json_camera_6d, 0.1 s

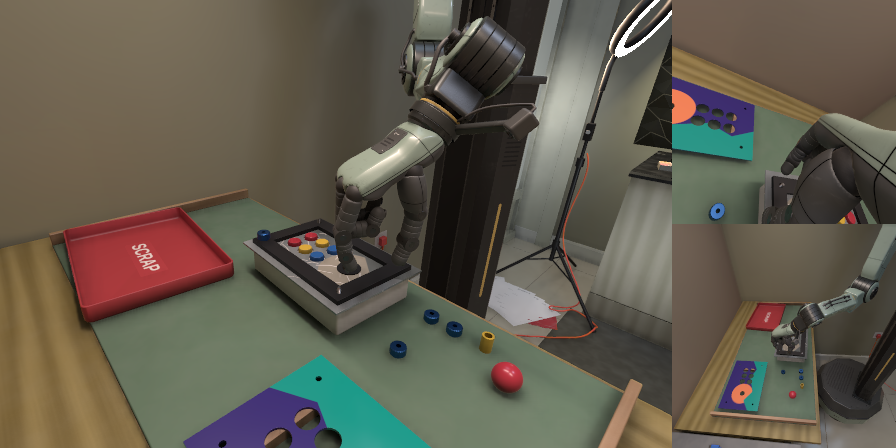R 50 41 474, -2 92 40, -97 9 -24, 28, tips 19 23 149, 20 89 150, 8 52 89, -14 49 80. Base. Camera 1166, 3 -91 -41
{"arm": {"position": [0.050, 0.041, 0.474], "rotation": [0.257, 0.391, -0.884, -0.966, 0.085, -0.243], "gripper": 0.028, "thumb": [0.019, 0.023, 0.149], "index": [0.020, 0.089, 0.150], "middle": [0.008, 0.052, 0.089], "ring": [-0.014, 0.049, 0.080]}, "base": [0.000, 0.000, 0.000]}

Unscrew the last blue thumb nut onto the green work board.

{"arm": {"position": [0.013, 0.021, 0.504], "rotation": [-0.011, 0.406, -0.914, -1.000, -0.024, 0.001], "gripper": 0.028, "thumb": [0.020, 0.024, 0.148], "index": [0.019, 0.089, 0.150], "middle": [0.008, 0.052, 0.089], "ring": [-0.013, 0.049, 0.079]}, "base": [0.000, 0.000, 0.000]}
